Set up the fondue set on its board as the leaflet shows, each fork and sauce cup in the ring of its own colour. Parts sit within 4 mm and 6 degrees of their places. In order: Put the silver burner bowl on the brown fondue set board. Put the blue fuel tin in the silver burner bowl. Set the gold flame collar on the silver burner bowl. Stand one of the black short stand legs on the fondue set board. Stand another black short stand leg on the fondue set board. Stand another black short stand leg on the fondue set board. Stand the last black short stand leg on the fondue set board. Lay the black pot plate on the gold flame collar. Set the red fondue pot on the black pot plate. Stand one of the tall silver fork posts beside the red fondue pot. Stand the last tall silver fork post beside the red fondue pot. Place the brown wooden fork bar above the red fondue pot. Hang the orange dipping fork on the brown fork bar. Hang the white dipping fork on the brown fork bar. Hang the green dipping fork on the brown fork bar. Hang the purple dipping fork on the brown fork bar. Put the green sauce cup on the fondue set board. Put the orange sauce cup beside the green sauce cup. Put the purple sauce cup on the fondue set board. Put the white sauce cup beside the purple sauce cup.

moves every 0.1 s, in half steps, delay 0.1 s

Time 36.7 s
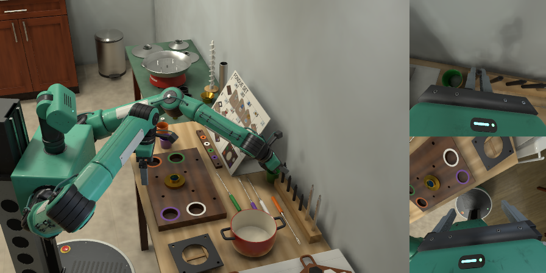C535 R464750553500600500496500400110e424711471 L590796616567571521530500405011e478747658

L451436510
L425452514
L406476519
L396490519e458448566
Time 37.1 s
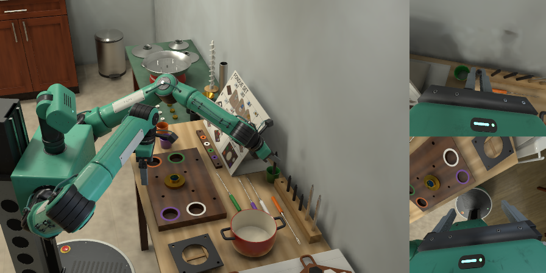C535 R464750553500600500496500400110e424711471 L578785618568570521530500405011e472736665

L394496518e457454561
L394498518e458460556
L393500520e457466553
L393500520e456468551
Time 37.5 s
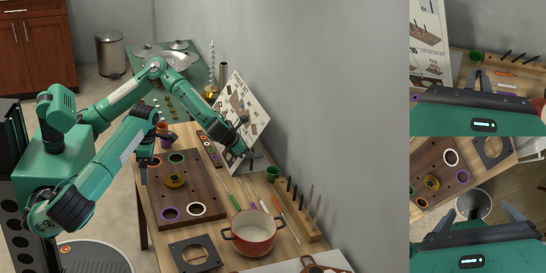C535 R464750553500600500496500400110e424711471 L556784621568570521530500404011e462725679

L396498519e459474547
L397498518500500500500e460476545
L394500518e459478543
L394498518e458480540
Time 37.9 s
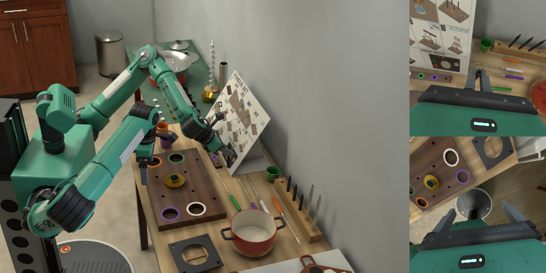C535 R464750553500600500496500400110e424711471 L533784625568570521529499404011e452718690

L396498519501500503500e458484537
L396498519e457484534
L394500518e458486533
L397510518500500500500e465490530
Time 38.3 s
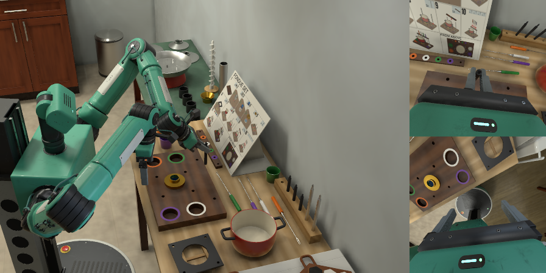C535 R464750553500600500496500400110e424712471 L511784629568570521529500404011e442714699

L405524516e474494522
L434536511
L464544505
L485536502
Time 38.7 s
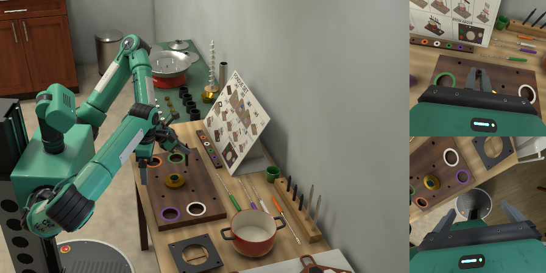C535 R464750553501600500496500400110e424712471 L494790632568570520529500404011e437712703

L494520501
L497506501
hold
hold
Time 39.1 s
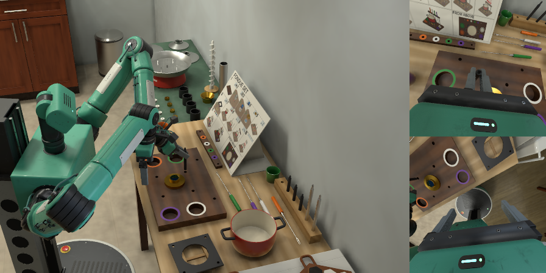C535 R464750553500600500496500400110e424711471 L493794633568571521529500404011e439714703

hold
hold
L498498499
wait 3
L497500501
L499506502
L499510502499500502500
L500510500
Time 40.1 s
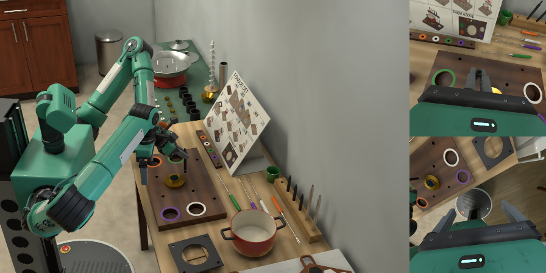C535 R464750553500600500496500400110e424711471 L493795632568571521529500404011e440714703

L498508499
L498508499
L497510501
L497510501e506500494
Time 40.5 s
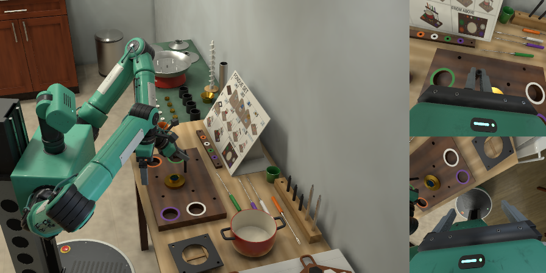C535 R464750553500600500496500400110e424711471 L493797632567571520529500404011e441715702

L497512501
L498508499
L498508499
L498510499
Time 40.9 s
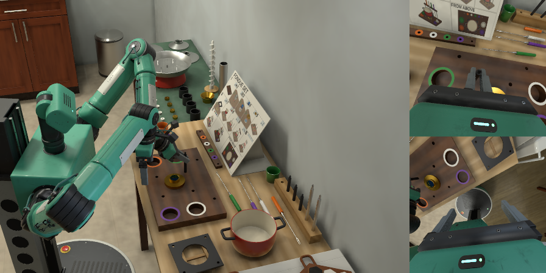C535 R464750553500600500496500400110e424711471 L493800633567571520529500404011e442716702

L497510501
L497508501
L497508501
L498508499
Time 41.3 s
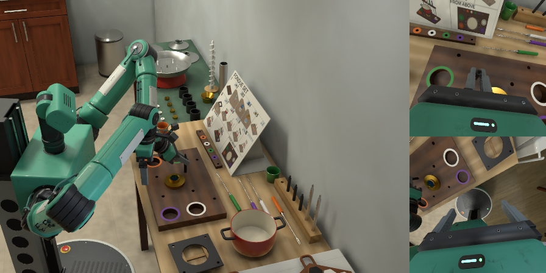C535 R464750553500600500496500400110e424711471 L493802633567571520529500404011e444717701

hold
hold
R496502483500502500500 L497500501500500500515
R495506464500504500500 L497498501
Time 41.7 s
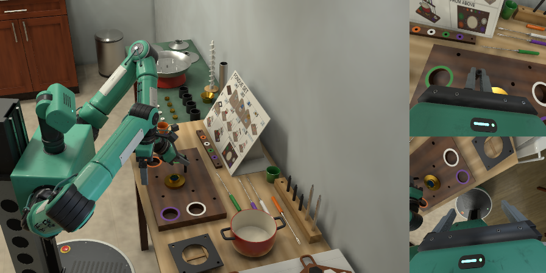C535 R464750553500600500496500400110e424711471 L493803633567571520529500404011e445717701

R489510434500508500500e473530450 L498482499
R485514410500510500500e459540434 L501462498500500500510
R484514398500512500500e453550428 L517438492500504500500
R486516394500512500500e452556430 L540426485500506500500
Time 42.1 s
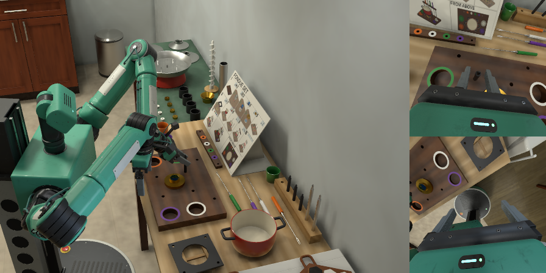C535 R462753540500600500491500400110e418718460 L493800633567571520529500404036e442716702

R486518394498512499500e452562434 L569446477498506499500
R486518394498512499500e453564440 L593474469498508499500e529506473
R487518393499512502500e452566444 L605492464500510500500e545512462
R486516394499512502500e453566451 L605496464501508498500e549518460
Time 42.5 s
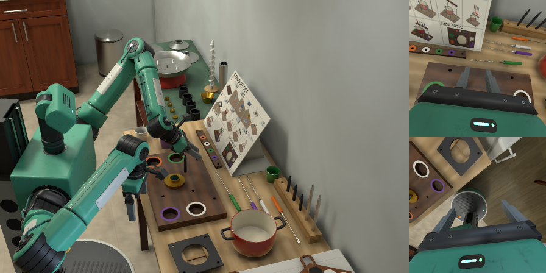C535 R459757517501600501482501402110e407731445 L508789628568571516524499403036e442715700

R484516398498512499500e454568457 L605500464499508497500e548522457
R486514406498510499500e459562464 L602500465499508497500e548524457
R489510427497508501500e469542478 L604498466501508498500e549528455
R494506454497506501500e476520490 L607498466501510498500e549532453
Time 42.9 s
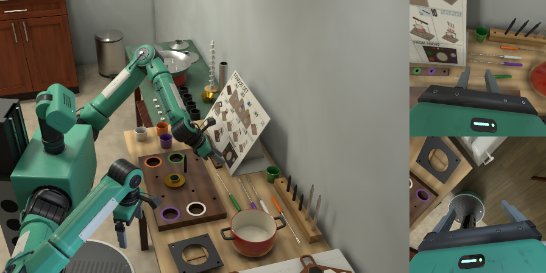C535 R457761494501600501473501404110e397746435 L531789620569571513518500402036e452719691

R496500481e488504497 L604500466498510499500e546534449
L602500465498508499500e547536447
L605498464499508497500e548542443
L604500466499508497500e547546440
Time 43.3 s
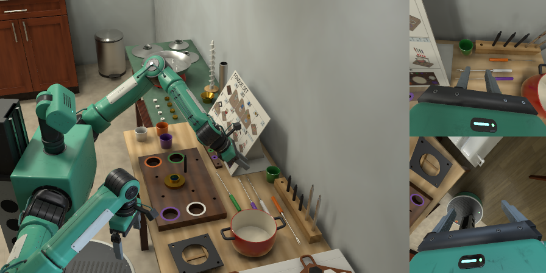C535 R456762487500600500471500404110e393749434 L554788612570571508512500401036e463726680

L604506466499510497500e546552434
L597514466499510497500
L573530475499508497500
L545540486501506498500
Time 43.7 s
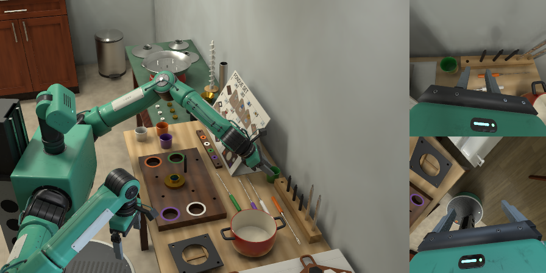C535 R456762487500600500471500404110e393749434 L577790604570571504505500400036e472736667

R498498503 L520532494
L504518498
L497506501498500499500
hold
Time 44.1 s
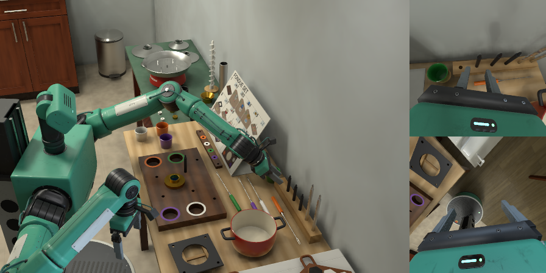C535 R456762488500600500471500404110e393749434 L583797602571570502503500400036e476743663

L499500502
hold
hold
hold
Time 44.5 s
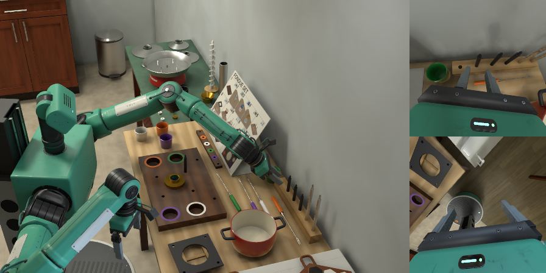C535 R456762487500600500471500404110e393749434 L583797602571570502503500400036e476743663

R496496502
R495494504 L498496503
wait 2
L496498502
hold
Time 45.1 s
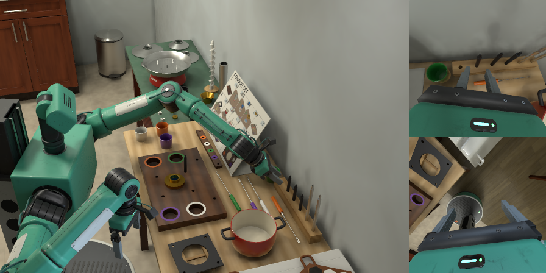C535 R456762488500600500471500404110e393749434 L583797602571570502503500400036e476743663

L505502503
L521510504
L536518503
L546524503e517542461
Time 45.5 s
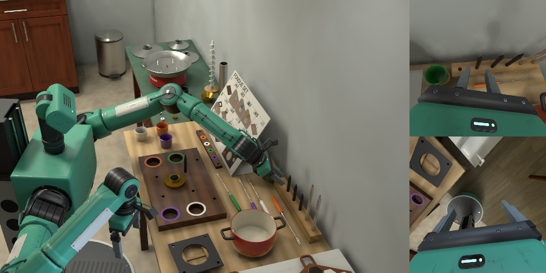C535 R456762488500600500471500404110e393749434 L586799602571570502503500400036e477745662

L539520501500502500500
L524510503
L510502504
L502500504
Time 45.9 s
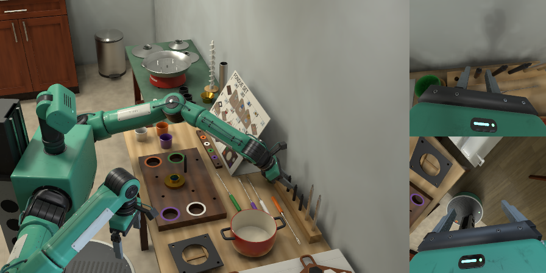C535 R456762488500600500471500404110e393749434 L594803602571571501502500400036e479752657

hold
hold
L497498501500500500464
hold
hold
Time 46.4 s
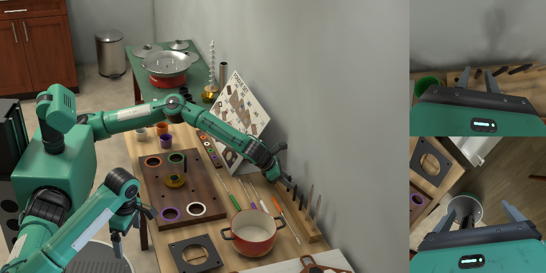C535 R456762488500600500471500404110e393749434 L594803602571571501502500400030e480753656

hold
hold
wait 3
L498482503
L498464503
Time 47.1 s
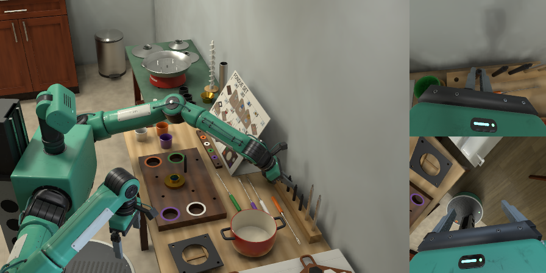C535 R456762488500600500471500404110e393749434 L594803602571571501502500400011e480753656

L498448503
L492442502500498500500
L470438502500496500500e485458505
L444436503500494500500
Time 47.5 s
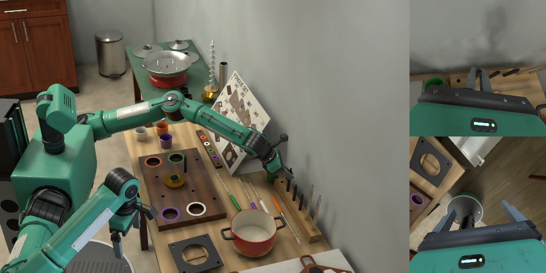C535 R456762488500600500471500404110e393749434 L593792602570571502503500400011e479750656

L415454503500492500500
L396478503500492500500e467438548
L391494505500492500500e465442544
L388498505499490502500e465448537
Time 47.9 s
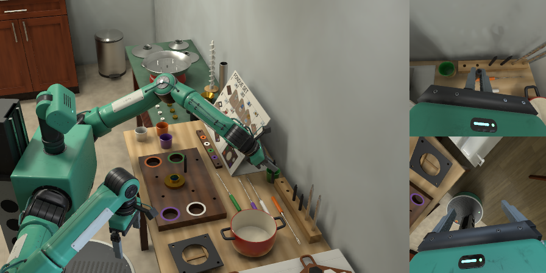C535 R456762488500600500471500404110e393749434 L574784603571570506508500400011e472735665

L389500503499490502500e466454531
L388498501501492503500e465458525
L387498502501492503500e466460521
L389500503500492500500e468462517
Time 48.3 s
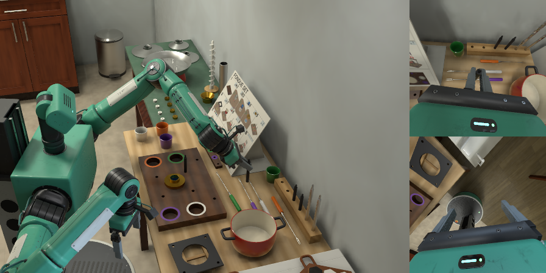C535 R456762488500600500471500404110e393749434 L550784603570571510515500401011e463723673

L389500503500492500500e468464513
L387500502499492502500e469468509
L387498502499490502500e468468506
L389500503499490502500e471470501
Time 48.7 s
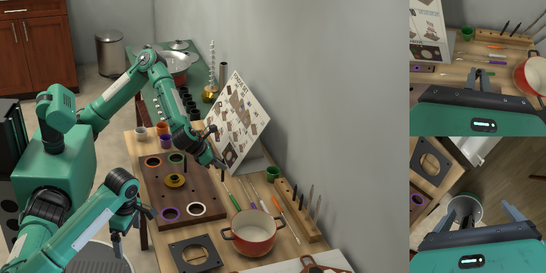C535 R456762488500600500471500404110e393749434 L526784603569571514521499402011e455715676

L390508502502492501500e475474494
L397520502502492501500e481478488
L425536503499492502500e496490481
L458544502499494502500
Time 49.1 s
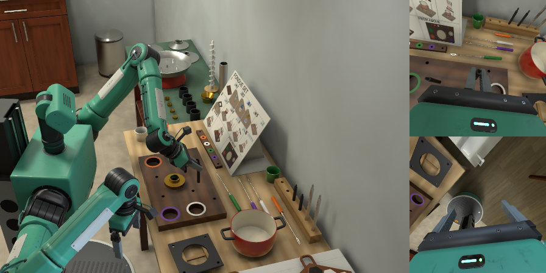C535 R456762488500600500471500404110e393749434 L504787604568571519527500404011e449708676

L480538502
L493522500
L497510501
hold
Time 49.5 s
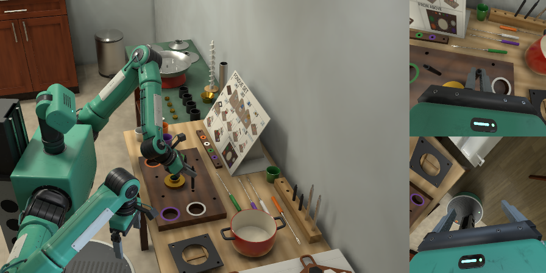C535 R456762488500600500471500404110e393749434 L501794603567571520529500404011e451709673

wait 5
L498500503
L498504503
L501508503
L501510503
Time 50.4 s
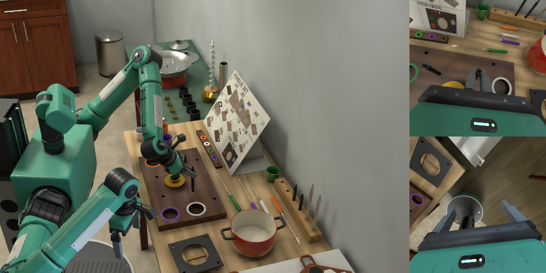C535 R456762488500600500471500404110e393749434 L501795604567571520529500404011e452710673

L499510502
L498510503
L498510503
L499508502
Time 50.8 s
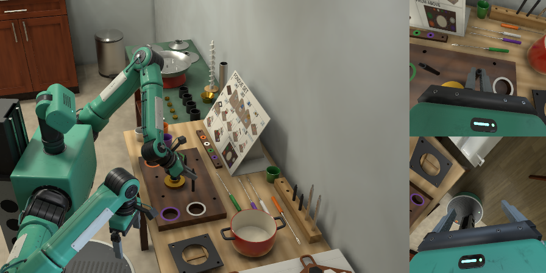C535 R456762488500600500471500404110e393749434 L501798604567571520529500404011e453711672

L499510502
L497510501
L497510501
L499508502
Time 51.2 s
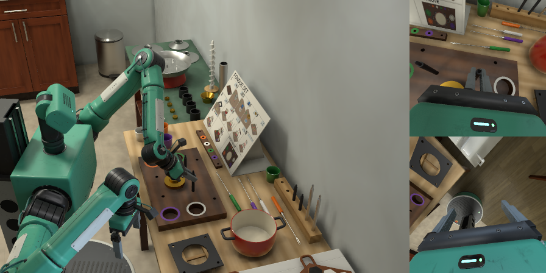C535 R456762488500600500471500404110e393749434 L501800604567571520529500404011e454712672

L498508503
L498510503
L499510502
L499508502e502500489
